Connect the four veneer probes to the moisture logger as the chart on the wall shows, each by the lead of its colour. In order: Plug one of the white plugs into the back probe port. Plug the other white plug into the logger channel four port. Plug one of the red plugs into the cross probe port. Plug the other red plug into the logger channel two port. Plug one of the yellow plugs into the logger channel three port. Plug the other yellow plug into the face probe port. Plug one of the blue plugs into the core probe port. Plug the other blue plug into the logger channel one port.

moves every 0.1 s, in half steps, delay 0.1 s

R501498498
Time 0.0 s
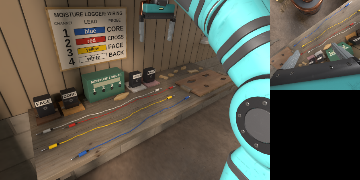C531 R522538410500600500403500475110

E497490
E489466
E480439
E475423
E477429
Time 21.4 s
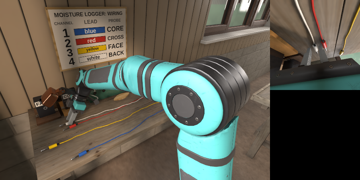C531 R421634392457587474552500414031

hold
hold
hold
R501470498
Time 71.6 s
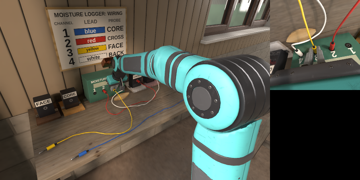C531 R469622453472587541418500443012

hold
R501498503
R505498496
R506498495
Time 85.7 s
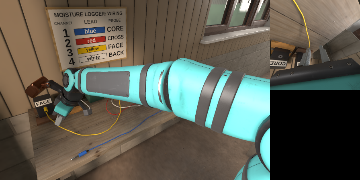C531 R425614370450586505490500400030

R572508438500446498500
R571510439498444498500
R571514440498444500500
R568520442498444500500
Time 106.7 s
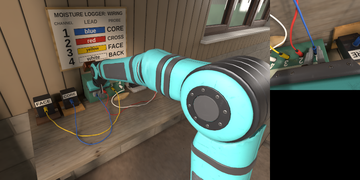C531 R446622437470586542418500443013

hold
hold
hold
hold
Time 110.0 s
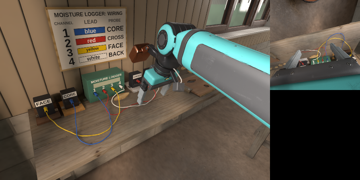C531 R517579367482595526418500443100

hold
hold
hold
R500498500
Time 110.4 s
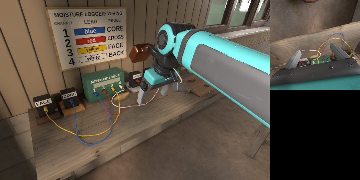C531 R517579367482595526418500443100

hold
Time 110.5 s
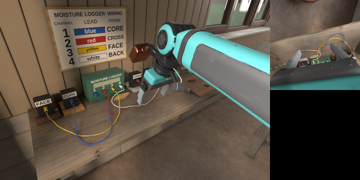C531 R517579367482595526418500443100

hold
hold
hold
hold
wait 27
done
